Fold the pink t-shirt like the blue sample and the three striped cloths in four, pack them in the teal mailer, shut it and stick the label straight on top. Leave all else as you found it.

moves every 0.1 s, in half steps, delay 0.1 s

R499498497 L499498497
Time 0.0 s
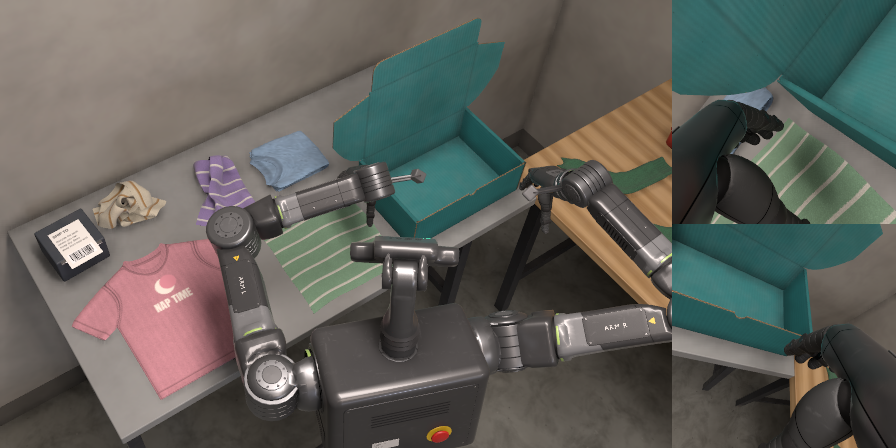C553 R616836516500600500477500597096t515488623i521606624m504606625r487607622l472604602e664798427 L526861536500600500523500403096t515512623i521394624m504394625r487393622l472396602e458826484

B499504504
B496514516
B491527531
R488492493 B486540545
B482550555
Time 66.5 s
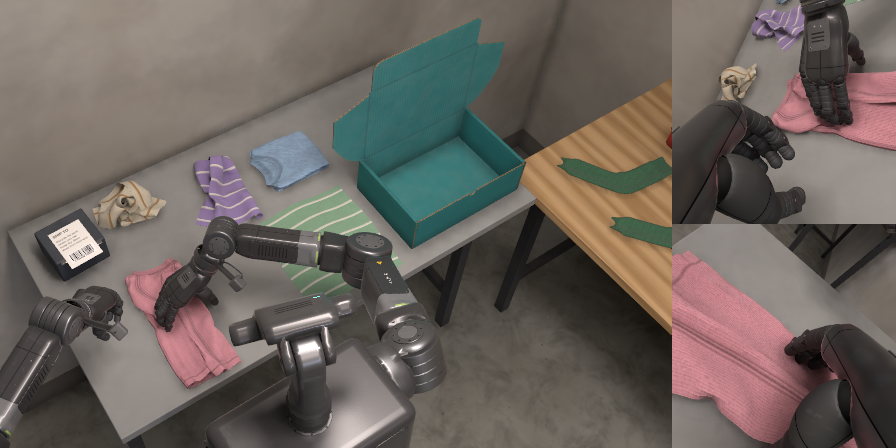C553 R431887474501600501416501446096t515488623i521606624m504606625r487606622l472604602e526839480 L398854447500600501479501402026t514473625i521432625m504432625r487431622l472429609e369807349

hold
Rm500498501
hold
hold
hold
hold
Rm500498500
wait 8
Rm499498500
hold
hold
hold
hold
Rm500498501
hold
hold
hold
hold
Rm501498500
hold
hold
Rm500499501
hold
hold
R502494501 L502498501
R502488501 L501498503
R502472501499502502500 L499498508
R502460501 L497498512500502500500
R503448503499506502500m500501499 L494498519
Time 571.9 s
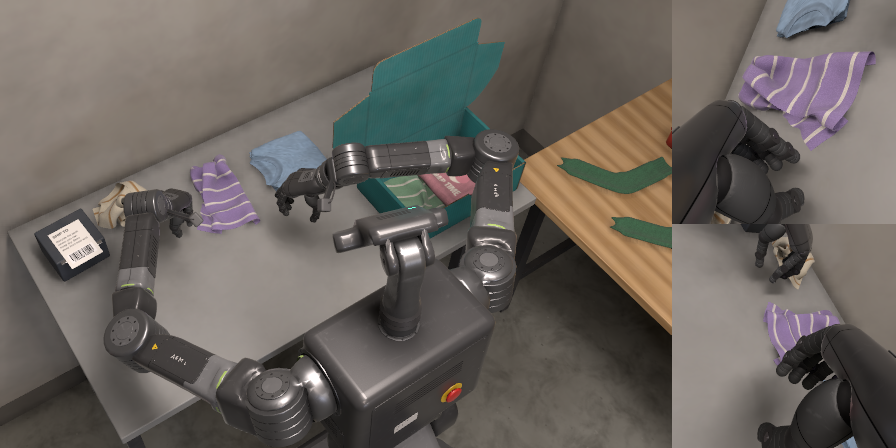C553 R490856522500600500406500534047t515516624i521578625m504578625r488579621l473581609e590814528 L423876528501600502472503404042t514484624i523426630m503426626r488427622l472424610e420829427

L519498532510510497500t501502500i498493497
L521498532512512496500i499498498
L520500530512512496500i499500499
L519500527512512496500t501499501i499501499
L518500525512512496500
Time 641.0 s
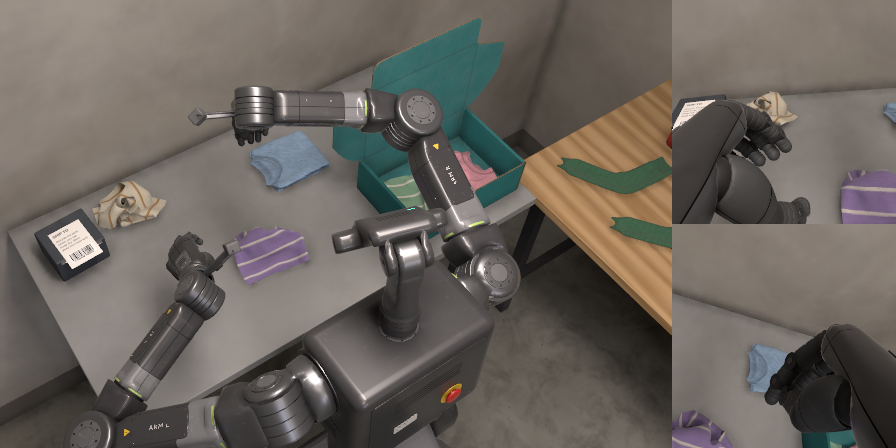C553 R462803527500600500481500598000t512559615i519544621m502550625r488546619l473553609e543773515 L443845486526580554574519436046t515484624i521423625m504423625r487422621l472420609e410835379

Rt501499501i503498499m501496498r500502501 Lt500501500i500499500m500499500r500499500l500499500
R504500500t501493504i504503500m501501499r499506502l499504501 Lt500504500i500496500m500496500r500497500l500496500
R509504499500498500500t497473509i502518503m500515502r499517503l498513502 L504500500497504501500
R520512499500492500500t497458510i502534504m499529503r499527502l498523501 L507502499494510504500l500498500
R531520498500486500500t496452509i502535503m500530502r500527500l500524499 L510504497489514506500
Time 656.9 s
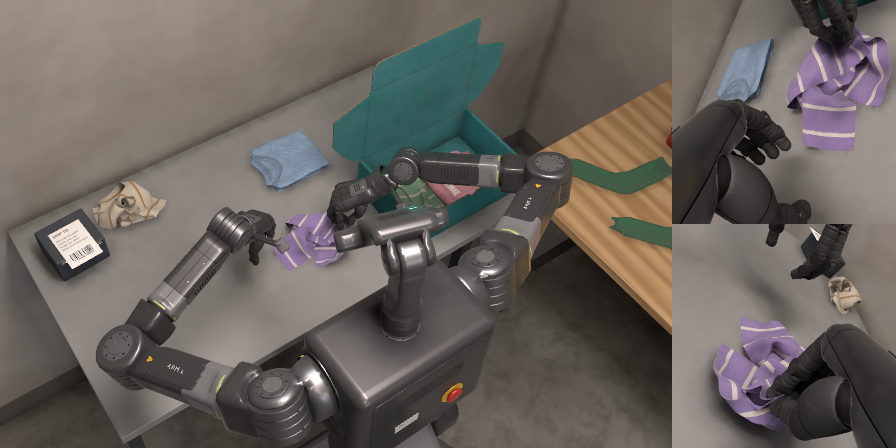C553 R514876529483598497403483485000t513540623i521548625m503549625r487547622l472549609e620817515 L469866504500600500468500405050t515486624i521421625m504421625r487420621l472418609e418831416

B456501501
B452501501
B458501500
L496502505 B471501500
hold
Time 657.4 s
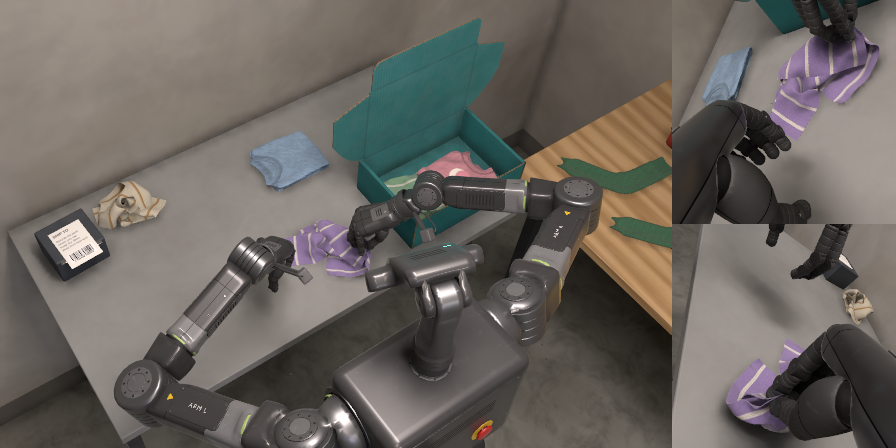C553 R528874507482598498403482484000t513540623i521549625m503549625r487547622l472549609e632817498 L483865482499600501468501405050t515486624i521421625m504421625r487420621l472418609e429831398

hold
hold
hold
hold
hold
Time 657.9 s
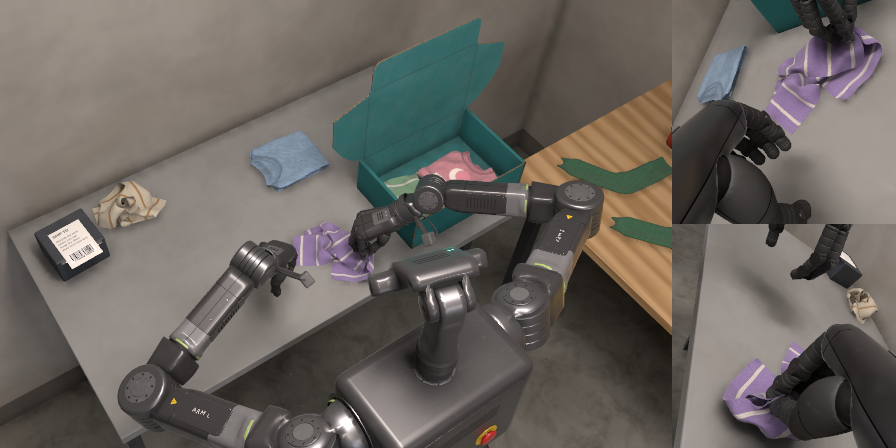C553 R527875509483598497403483484000t513540623i521549625m503549625r487547622l472549609e632817498 L482866485500600500468500405050t515486624i521421625m504421625r487420621l472418609e429831398

hold
hold
hold
hold
hold
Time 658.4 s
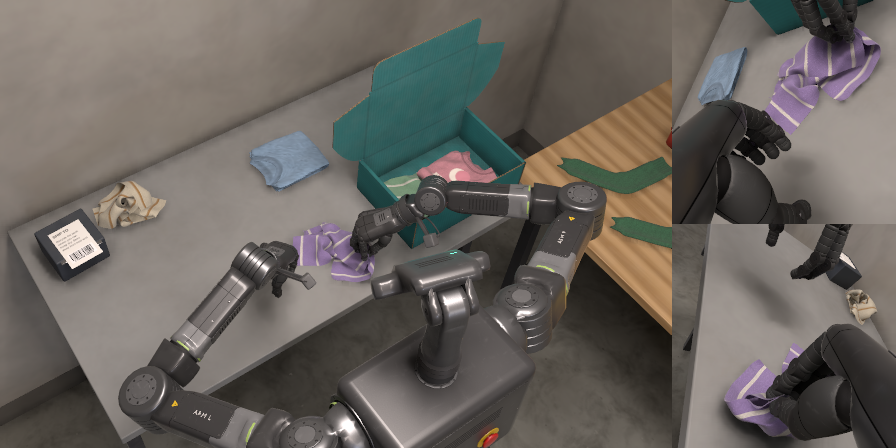C553 R527875509483598497403483484000t513540623i521549625m503549625r487547622l472549609e632817498 L482866484500600500468500405050t515486624i521421625m504421625r487420621l472418609e430831398

L504498500503498499500
L507498505505496498500
R501496498500498500500 L516498513508490497500
R502496501 L522498520512484496500
R502496501500496500500 L532502526517480496500
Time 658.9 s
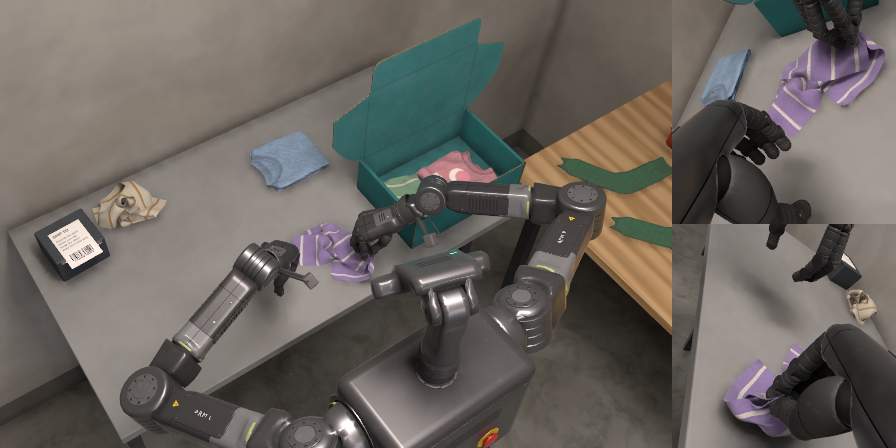C553 R527875509483598497403483483000t513540623i521549625m503549625r487547622l472549609e632817498 L485866487501600505474505404050t515486624i521421625m504421625r487420621l472418609e431833399

R504494500500496500500 L539506531520476498500
R504494500500494500500 L544510535522472498500
R506492502500494500500 L546512536525470497500
R506494502500492500500 L546512536525470497500
R506492502502492501500 L544514535524470499500
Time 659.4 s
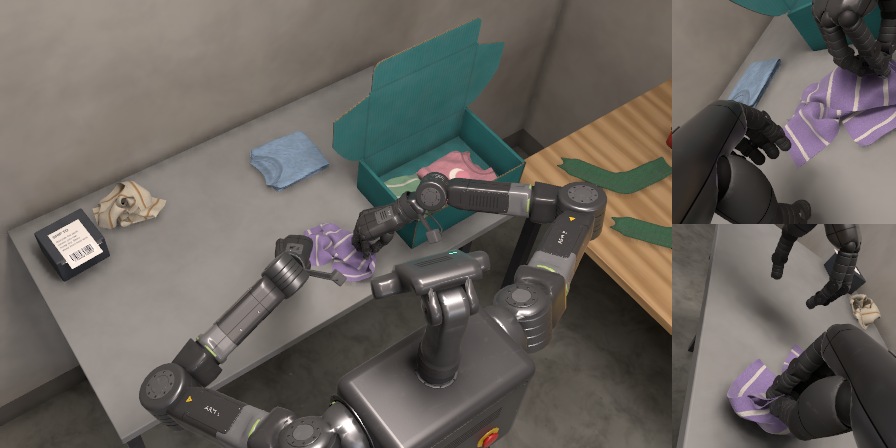C553 R528874510483598496404482479000t513540623i521548625m503549625r487547622l472549609e632817498 L494868495501598521494521402050t515486624i521421625m504421625r487420621l472418609e440844405

R506492502500490500500 L542518534523468503500
R507492503500490500500 L540522534523468503500e564544533
R507492503500490500500 L538528533522468505500e567542532
R507492503500490500500 L537534530520470504500e570540529
R507492503500490500500 L533536524516474504500
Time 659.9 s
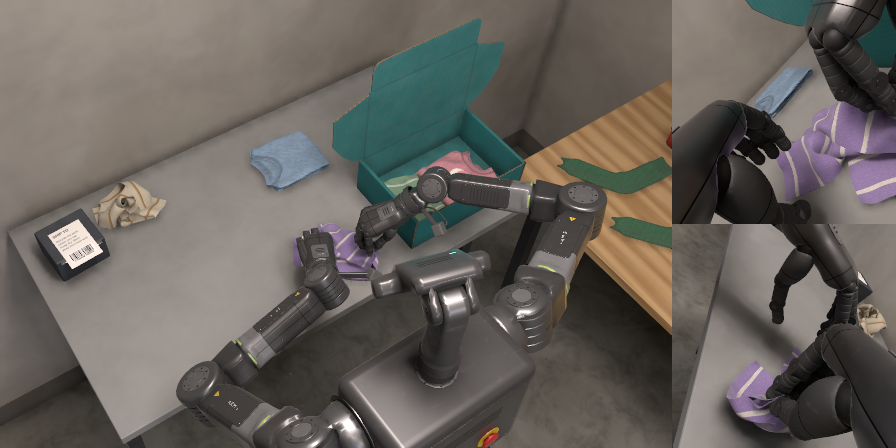C553 R530873511483598495406482471000t513540623i521548625m503549625r487547622l472549609e632818498 L504874505492592538519539410050t515486624i521421625m504421625r487420621l472418609e456855412

R507494505501492498500 L527530520514478503500
R504496502501494498500 L517522511509486504500
R502496501 L510514506507490503500
R501496498 L504506502
hold
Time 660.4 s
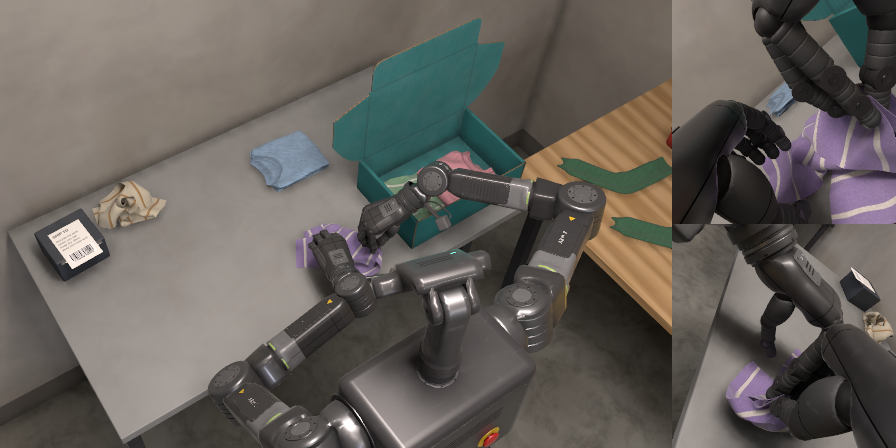C553 R532872512484599494407483466000t513540623i521548625m503549625r487547622l472549609e631818498 L509880509484588544530547417050t515486624i521421625m504421625r487420621l472418609e465860414

hold
hold
L503498499500498494500
L506498500503498488500
L513502501506496481500
L517506500508494480500
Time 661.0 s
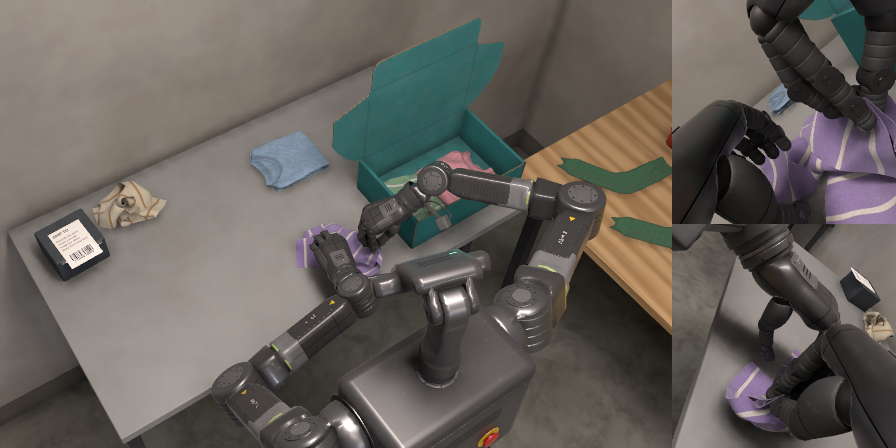C553 R532872512484599494407483466000t513540623i521548625m503549625r487547622l472549609e631818498 L511880509489588545535546418050t515486624i521421625m504421625r487420621l472418609e466861414

L520512499507494483500
L518516499
L512516498502500496500
L507514499
L501508498
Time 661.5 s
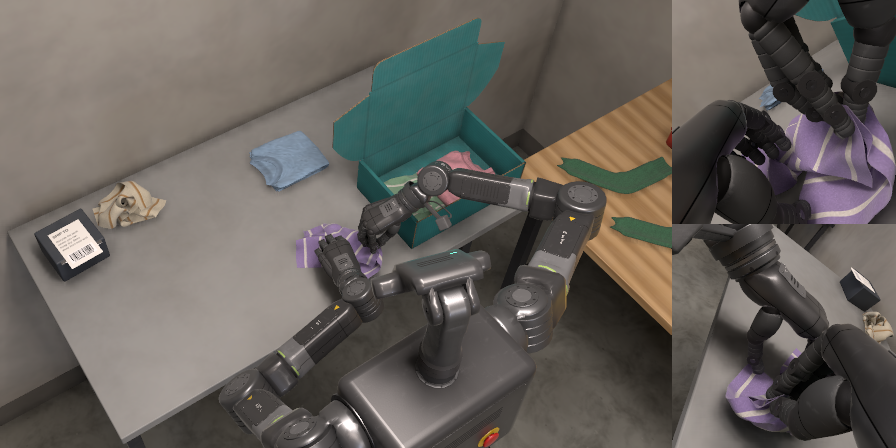C553 R532872512484599494407483466000t513540623i521548625m503549625r487547622l472549609e631818498 L514884510495588548541545421050t515486624i521421625m504421625r487420621l472418609e469864412

hold
hold
L496502494
R499500497500498500500 L491502490499500502500e490496498
R498504495 L482502482t500503501
R494506493 L473500476497502503500t499504501
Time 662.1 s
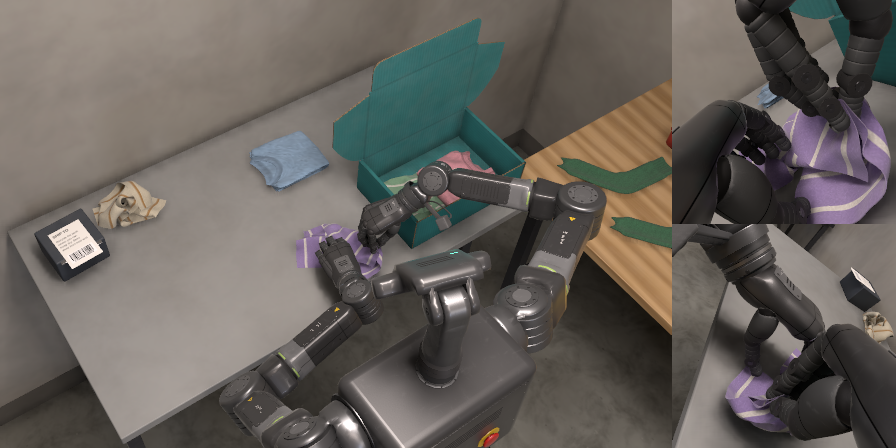C553 R532872512484599494408483466000t513540623i521548625m503549625r487547622l472549609e631818498 L514884509495588548540545421048t516483624i521421625m504421625r487420621l472418609e468864411

R491508490501498498500 L464502466496502505500
R490508487502496496500 L458502459496504505500t498505500
R487510484503496497500 L454502455496504505500e452496463
R483510482503496497500 L450502454496504505500t497506500e449492462
R480508481502496496500 L446502452495504507500e448490457
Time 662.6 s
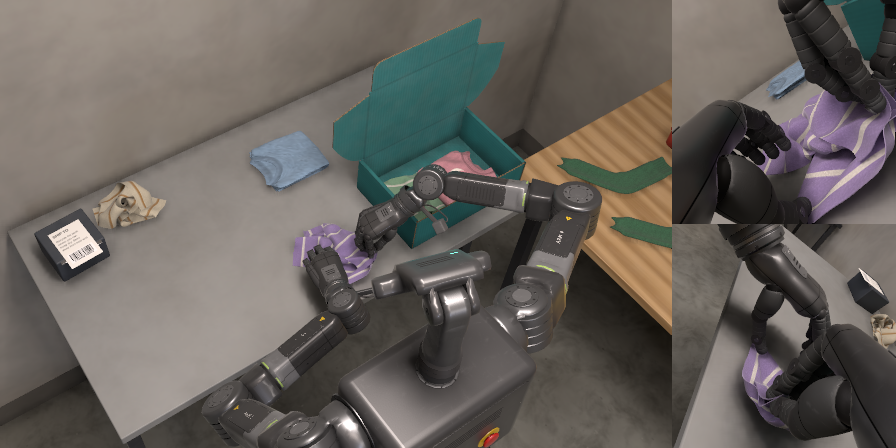C553 R530875509486599495408485463000t513540623i521548625m503549625r487547622l472549609e629819499 L505884501494589545537544418049t516484625i521421625m504421625r487420621l472418609e458863404

R478506480502496496500 L446502452496504505500e450490454
R475506477502498494500 L446504452496504505500t497506500e451488452
R472506473502498494500 L446504452496504505500
R466506471502498494500 L446504452495504507500
R465506469502498494500 L444504451496504505500t495506500
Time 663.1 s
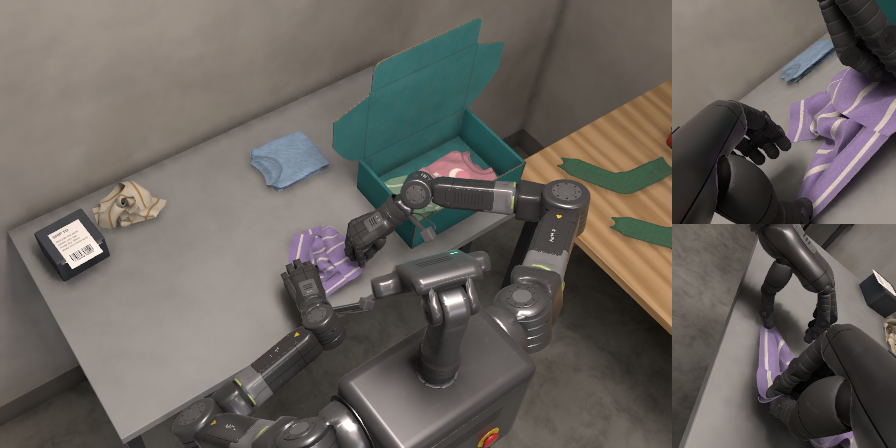C553 R523878504490599496409490461000t513541623i521549625m503549625r487547622l472549609e622820502 L492884489492590543532543416049t517485625i521421625m504421625r487420621l472418609e446861392

R460506466504498495500 L444504453496504505500t494506500
R455504462504498495500e455498516 L444504453496504505500e456474443
R449502460502496494500 L447504455496506505500e457470446
R448502457502496494500 L445504454496506505500e459468442
R446504457503498493500 L447504455e464470440
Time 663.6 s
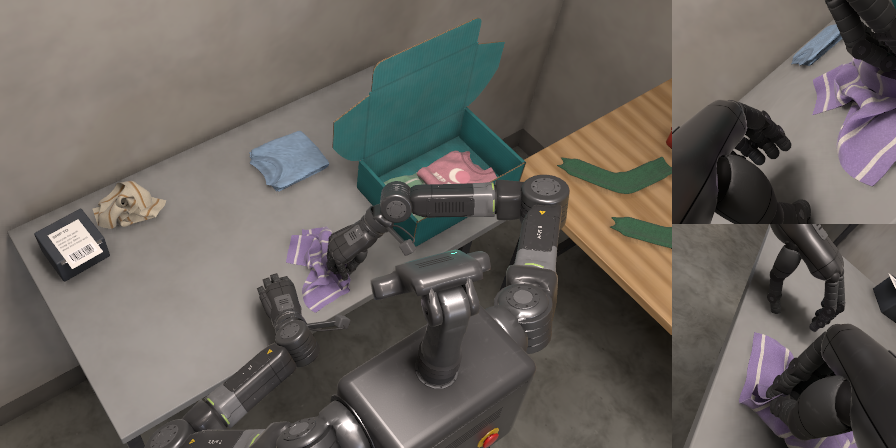C553 R513879496495600497409494459000t513541623i521549625m503549625r487547622l472549609e611821506 L480884480490591541528542414050t514485625i521421625m504421625r487420621l472418609e436855379

R447502455 L448504457497504503500t497505499
R451500461504500495500 L457504463498504504500
R459500468504498495500 L465504470498504504500
R470498477 L477504478
R483500484 L485504485t498505500
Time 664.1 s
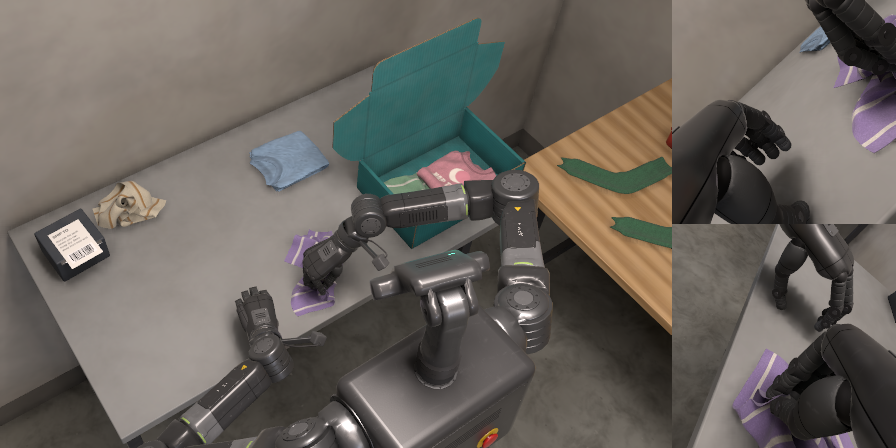C553 R501880487500600500410500457000t513541623i521549625m503549625r487547622l472549609e598821508 L470884471490591540524541412050t514486624i521421625m504421625r487420621l472418609e430849368

L490502492t499505501
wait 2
L499504497
hold
L501502498t499505500
R501498498499500502500 L502498501500498500500
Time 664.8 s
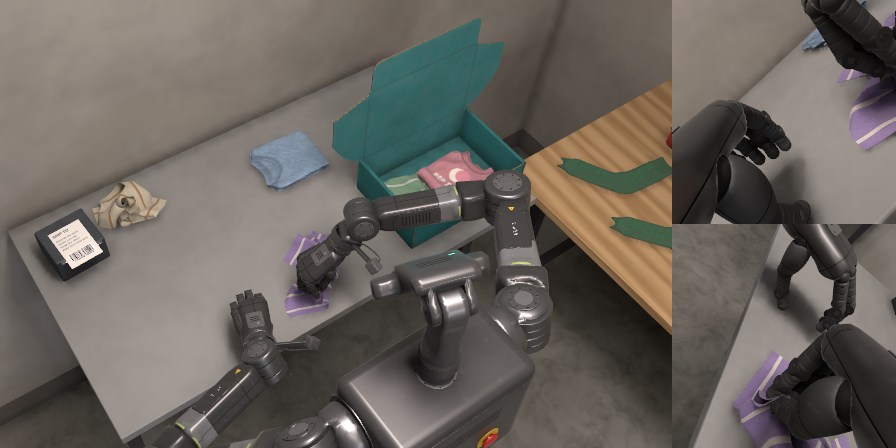C553 R500880486500600500410500457000t513541623i521549625m503549625r487547622l472549609e597821508 L468884470490591540524541412050t514486624i521421625m504421625r487420621l472418609e430848367

R502498501498500506500 L507492505501494498500
R504498502496500509500 L513482510503492497500
R506498502493500512500 L521474517504490495500t500501500
R508498501492500514500 L527472524504488495500t501497500
R509498504491500516500 L535476531505486493500t501496500e523522555
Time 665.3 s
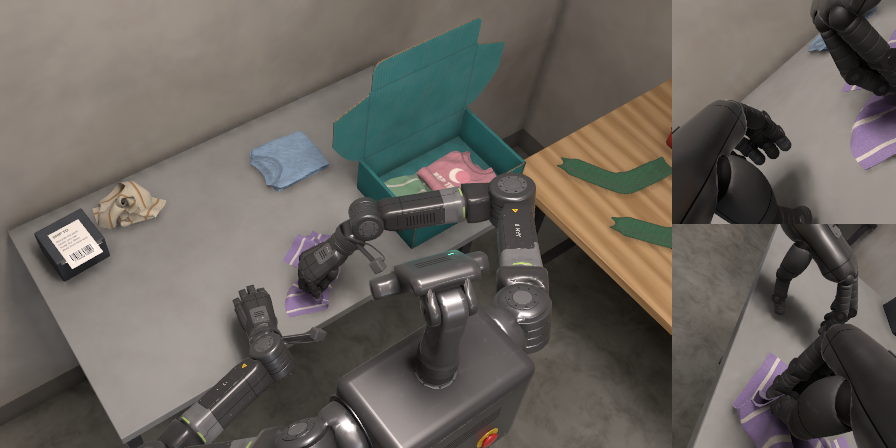C553 R500880486492600496410491457000t513541623i521549625m503549625r487547622l472549609e601824507 L472880474490591541532542415054t514489624i521421625m504421625r487420621l472418609e432851373

R509498504491500518500 L539486536505486493500t501496500e532526560
R509500504490500520500 L545494542505488493500e537530563
R509502504492500520500 L549502544503488493500e543532563
R507502503492500519500 L545504538503490493500
R506500502491500516500 L534504527
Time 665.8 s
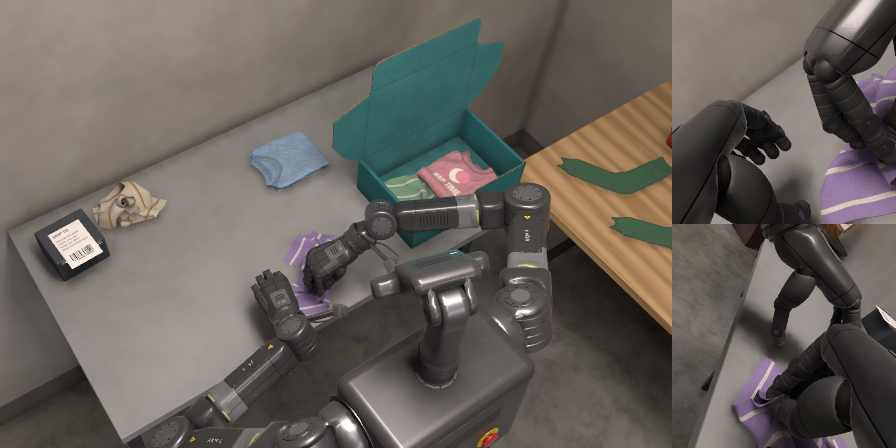C553 R502880487475596489413473459000t513541623i521549625m503549625r487547622l472549609e609828504 L484880484492590543544542420050t515486624i521421625m504421625r487420621l472418609e441858387

R504500500493500512500 L521510517503498499500
R503500499496500509500 L510520508
R501500498498500506500 L504526502
R501500498498500504500 L501522498
L500512496
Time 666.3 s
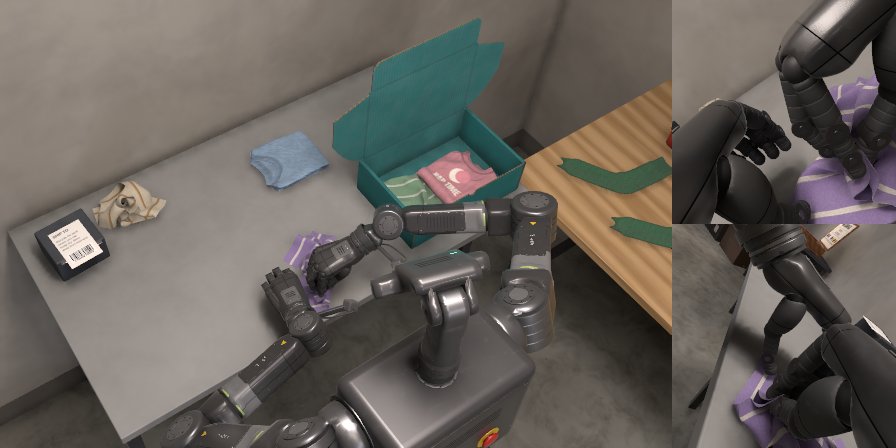C553 R502881488469594486415466460000t513541623i521548625m503549625r487547622l472549609e612831502 L486884486492590543544543421049t515485624i521421625m504421625r487420621l472418609e445861389

L499504497
hold
Lt500502500
Lt500503500
hold
R498500499 L497502497t500504500
R498500499501500498500 L494502493t500504501
R496500498502500494500 L487502488
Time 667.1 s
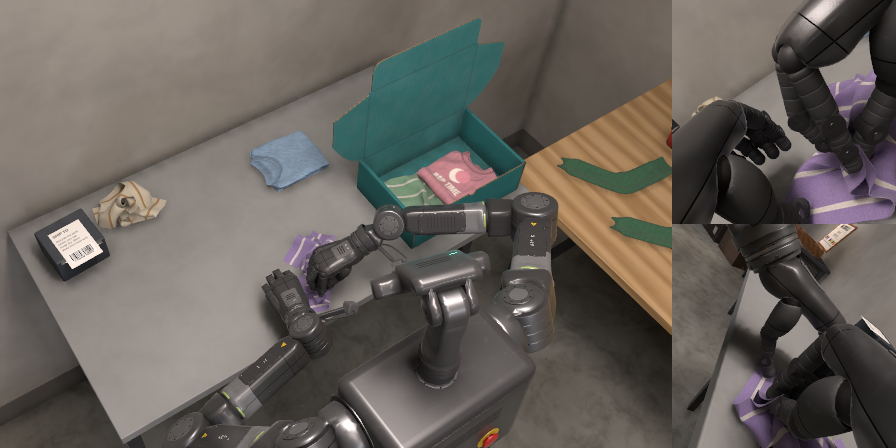C553 R502881488470594486415467459000t513541623i521548625m503549625r487547622l472549609e612831502 L485884486492590543544542421048t516484624i521421625m504421625r487420621l472418609e445861388

R497498497504500491500 L481502484t500505501
R495498496505500489500 L474502479499502502500t499505500e479486478
R491498494507498488500 L469502475498502504500t498505500
R489500495508498486500e471478514 L468502474498502504500t497506500
R489500495509498484500 L466502473497502503500
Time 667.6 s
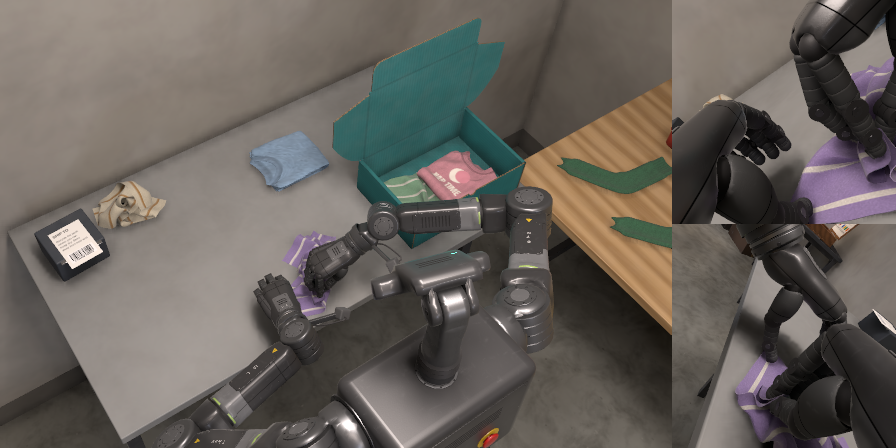C553 R501881487479597490413476457000t513541623i521549625m503549625r487547622l472549609e608828505 L480884482491590543543543420049t517485625i521421625m504421625r487420621l472418609e440859383

R485500494509498482500 L465502470497502503500t497505500
R482500491509498482500 L463502470498502504500
R479500489509496482500 L465504470498502504500t497505500
R477500488509496484500 L468504474498502504500t497505500
R477502488508496486500 L472504478498502504500
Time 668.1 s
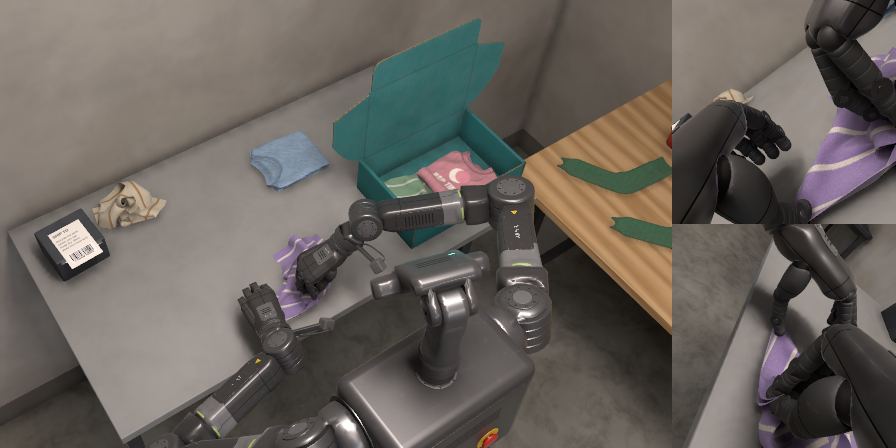C553 R497882486495600497411494454000t513541623i522549625m503549625r487547622l472549609e597824508 L471884475489590542540542419050t516485624i521421625m504421625r487420621l472418609e435855375

R480500490507498488500i496474485 L478504480498502504500e484482476
R486500492506498491500 L485504485t496505500
R491498494 L489504489
R497500497501500498500 L494504493
L495504496
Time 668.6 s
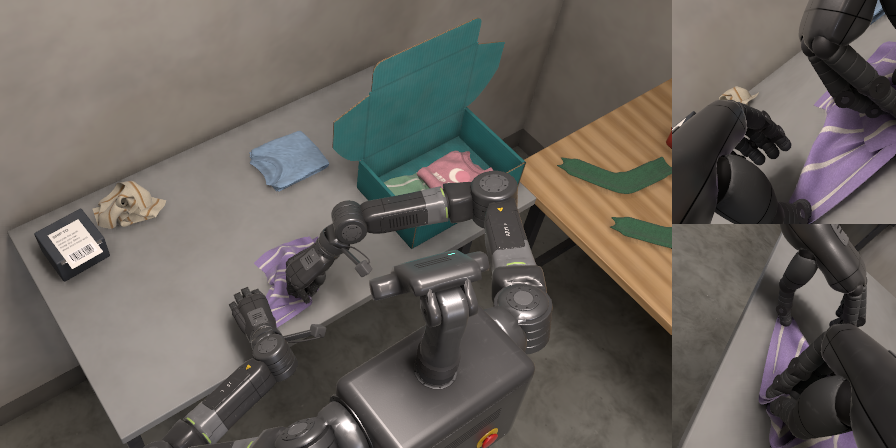C553 R494882484500600500412500453000t513541623i522549625m503549625r487547622l472549609e590823508 L468884473489590541539542418050t516485624i521421625m504421625r487420621l472418609e433852371

Lt496506500
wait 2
Rt508536478i497478488m502490494r500503500l499502501
R502502501500498500500t504515492i499497497m501505499r499512501l498511502
R504504502t503486501i500519501m500521501r499523502l499522501
R506506502500498500500t503475502i500525500m500525501r498528501l501523500 Lt495506500
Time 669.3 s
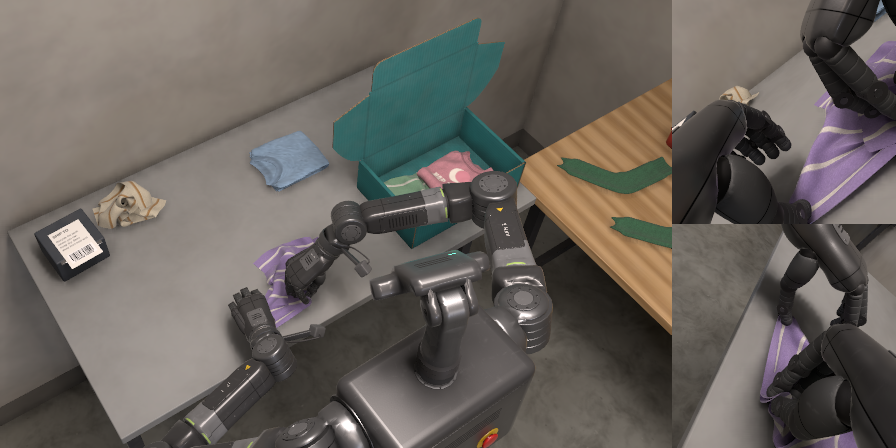C553 R495883485500600500412500452000t513542622i522555626m502557625r487559623l470561611e590823508 L468884473489590541539542418050t515485624i521421625m504421625r487420621l472418609e433852371

R509504504500498500500t502470502i499525499m502520500r501518499 Lt496506500
R510502506500496500500t500484501i499513499r501509498l502508499
R512496507t500495500i500504500l501506499 L499504497
R512492507500496500500m500501500 Lt498506500
R510488506t500501500l500502499
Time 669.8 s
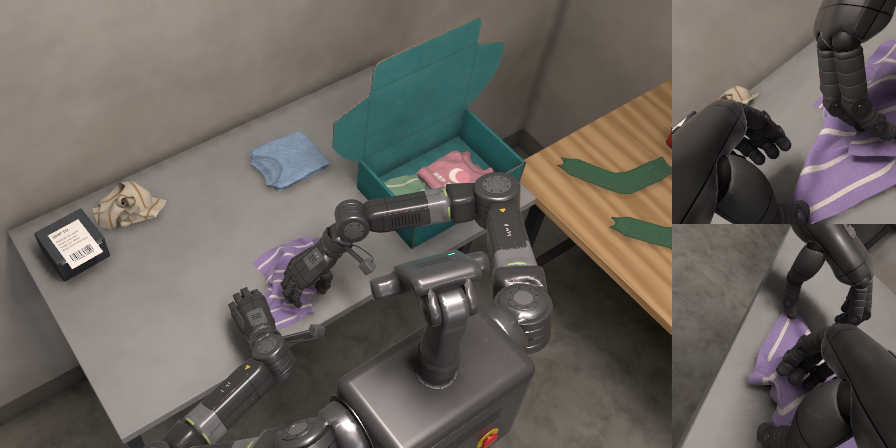C553 R497883486500600500413500450047t515516624i521578625m504577625r487578622l473579610e593823508 L468884473488590541539542418050t514486624i521421625m504421625r487420621l472418609e433852371

R505486504
R502484501501500498500 Lt499506500
R500484500502500496500
R500482500503500497500
R500480500 Lt499506500
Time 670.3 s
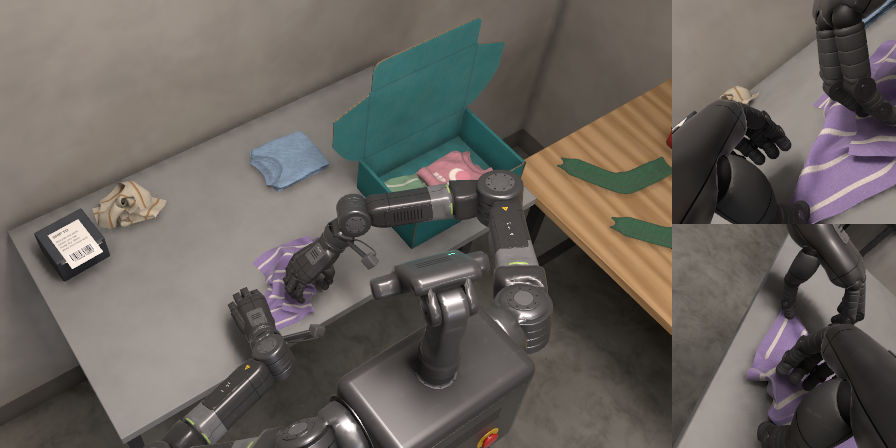C553 R498880487501600501414502450046t515516624i521578626m504577625r487578622l473580609e593821508 L468884473488590541539542418050t514486624i521421625m504421625r487420621l472418609e433852371

R500480500501500498500 Lt500506500
R500484500502500496500
R499488497
R499492497 Lt500505500
hold
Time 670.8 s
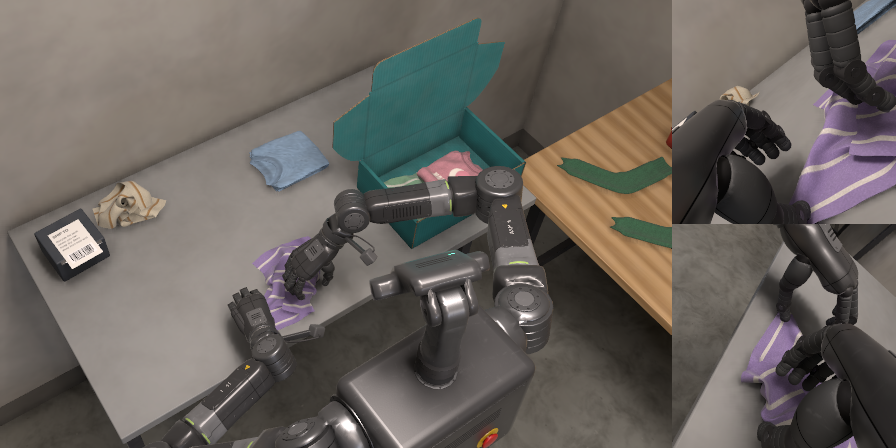C553 R498877487503600502414504450046t515516624i521578626m504577625r487578622l473580609e592819509 L468884473488590541539542418050t515486624i521421625m504421625r487420621l472418609e433852371

hold
hold
R497498497501500498500
R494500493502500496500
R486504488504500495500e476490501
R481506484506500491500
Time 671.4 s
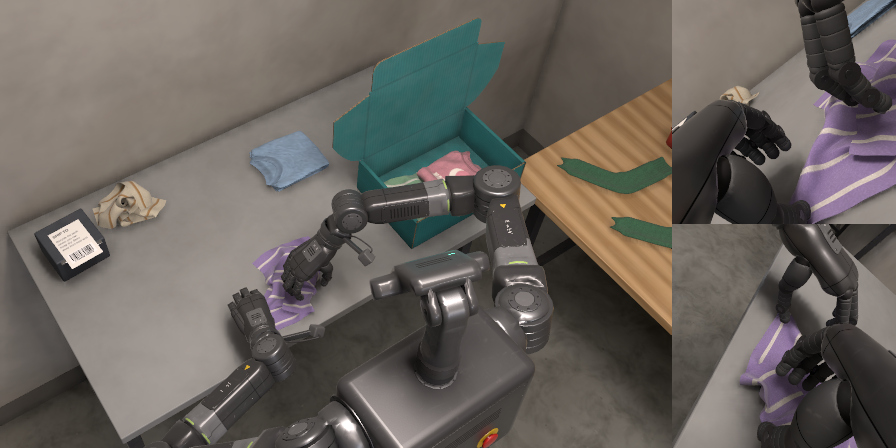C553 R497877486505600503414506450046t515516624i521578626m504577625r487578622l473580609e590819509 L468884473488590541539542418050t515486624i521421625m504421625r487420621l472418609e432852371

R478510480506500491500
R482516482506500491500 Lt500505501
R487522488505500493500
R494526493
R497528497501500498500 Lt500505500
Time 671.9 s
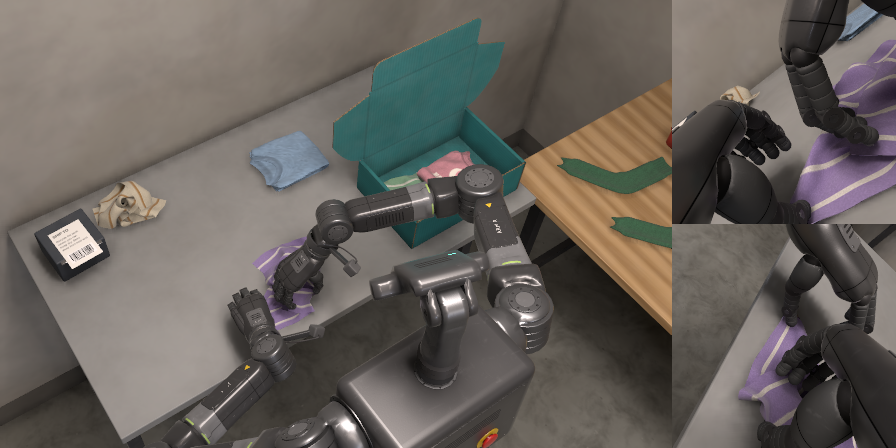C553 R493882483512599507414513450046t515516624i521578626m504577625r487578622l473580609e582819508 L468884473488590541539542418050t515486625i521421625m504421625r487420621l472418609e433852371

R501526498
R509520504
R517512511
R524506516
R526502517
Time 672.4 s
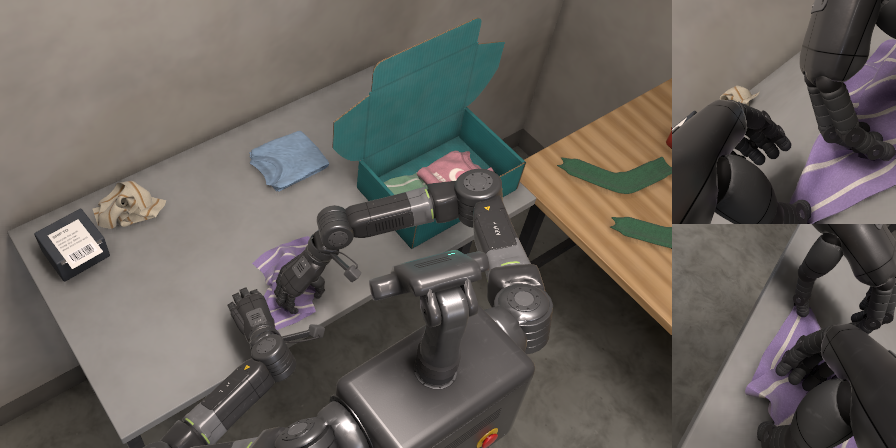C553 R495886485512599507414513450046t515516624i521578626m504577625r487578622l473580609e584821508 L468884473488590541539542418050t515486624i521421625m504421625r487420621l472418609e433852371

R529500518
R531500519501500498500i500499500 Lt500505500
R531500519e529490503
R530500521
R534500523i499498500m500500501
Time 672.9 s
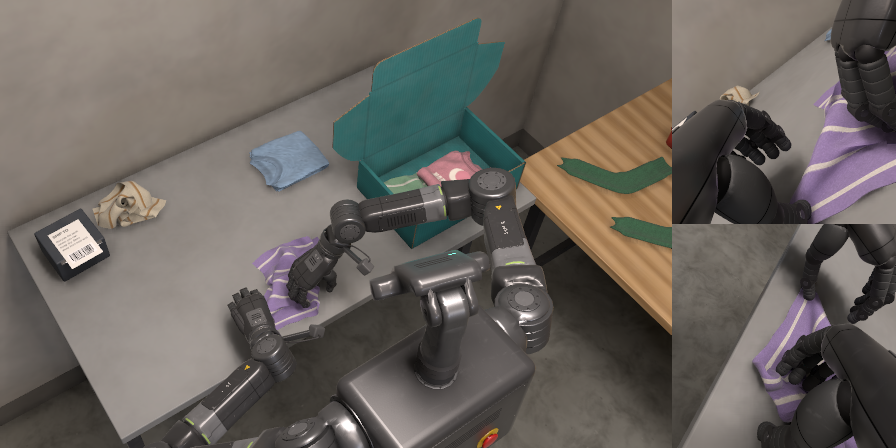C553 R502886489512599507414514450047t515516624i521578626m504577625r487578622l473580609e591820508 L468884473488590541539542418050t515486624i521421625m504421625r487420621l472418609e433852371

R534500523
R536500523
R536502523
R538502524i501500500m500499500
R541502527 Lt499505500
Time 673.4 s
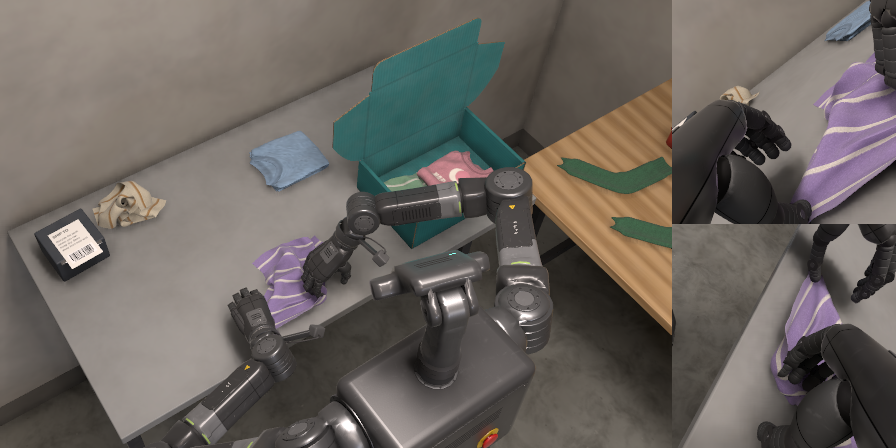C553 R511886495512599507415514450047t515516624i521579626m504578626r487578622l473580609e599820508 L468884473488590541539542418050t516486624i521421625m504421625r487420621l472418609e433852371

R543500528
R544500529m500499500
R544502529i500495499 Lt497505500
R543502528i500495499
R537502526e530490495 Lt497505500
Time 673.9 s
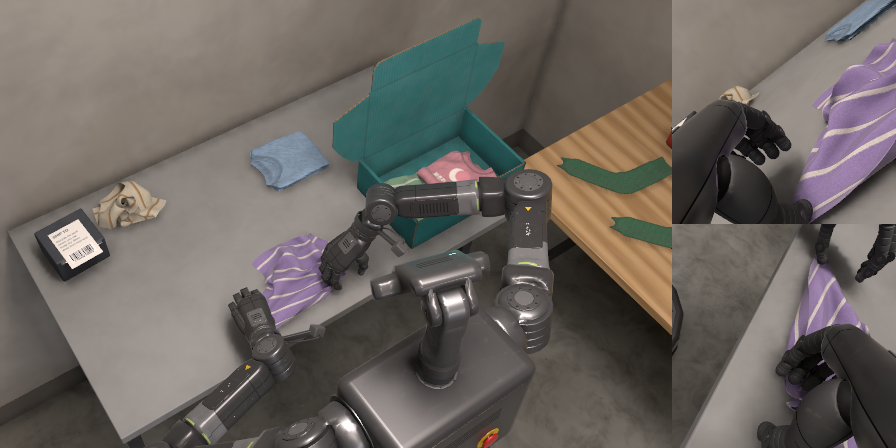C553 R521886502511599507414513450046t515516624i521576625m504579626r487578622l473580609e609819507 L468884473488590541539542418050t516486624i521421625m504421625r487420621l472418609e433852371

R532502522i500501500m500498499 Lt496505500
R524502516m500497499
R513502510
R505500504 Lt496505500
hold
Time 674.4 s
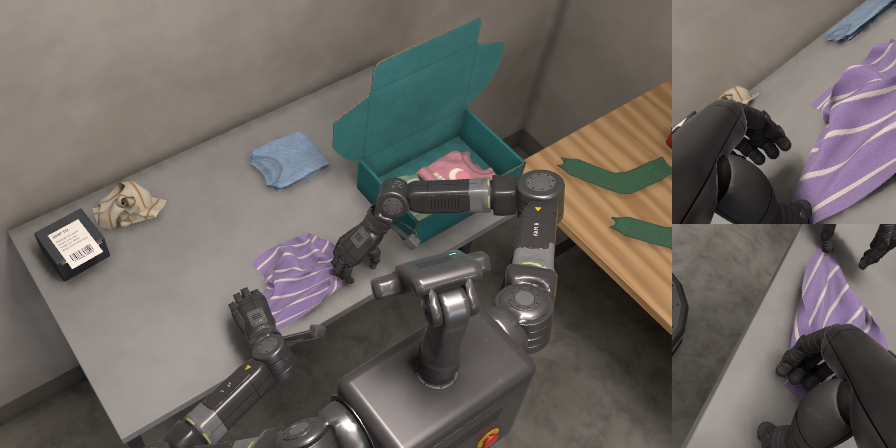C553 R526887505512599507415514450045t515516624i521577625m504576625r487578622l473580609e613818506 L468884473488590541539542418050t515486624i521421625m504421625r487420621l472418609e433852371

Rm500500501
Ri500500501m500501501
hold
hold
Ri499501500
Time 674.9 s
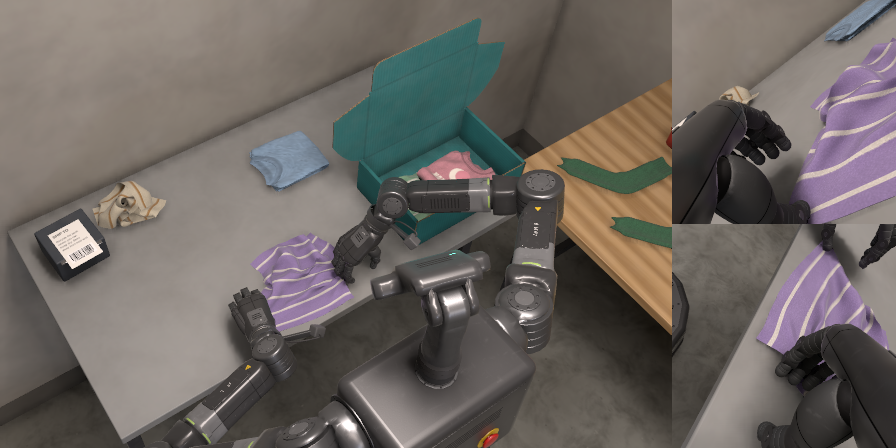C553 R525886505512599507415514450045t515516624i521576626m504577626r487578622l473580609e613818506 L468884473488590541539542418050t514486624i521421625m504421625r487420621l472418609e433852371

hold
L497500497500502500500
L497494497t498505500
Ri500501500 L494482498497506501500
L493466501496510500500t500502500
L489456506496514500500t502497500
